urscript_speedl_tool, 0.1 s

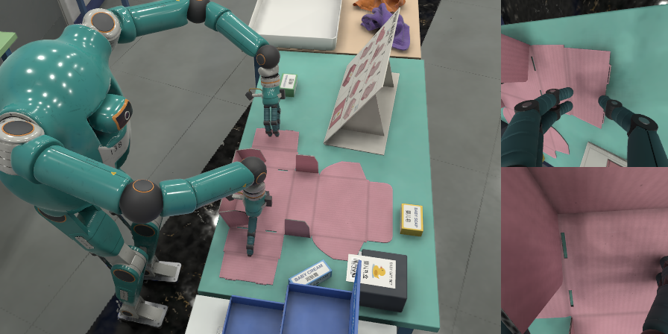R -52 1143 796, 0 100 1, 19 -1 98, 126, tips 0 -102 125, 12 102 128, -12 102 128. L 11 1096 1133, 5 92 -39, 23 37 90, 37, tips 0 29 146, 12 -24 146, -12 -25 147. Base. Camera 1139, -5 75 66, 100 6 0

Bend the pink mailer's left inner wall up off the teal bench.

speedl(in_tool([0.000, 0.000, 0.000, 0.00, 0.00, 0.00]), a=5) # right
rq_move(0) # right
set_thumb([0.000, 0.000, 0.000]) # right
set_index([0.000, 0.000, 0.000]) # right
set_middle([0.000, 0.000, 0.000]) # right
speedl(in_tool([-0.007, -0.052, -0.050, 0.00, 0.00, 0.00]), a=5) # left
rq_move(211) # left
set_thumb([0.000, 0.000, 0.000]) # left
set_index([0.000, 0.000, 0.000]) # left
set_middle([0.000, 0.000, 0.000]) # left
set_base([0.000, 0.000, 0.00])
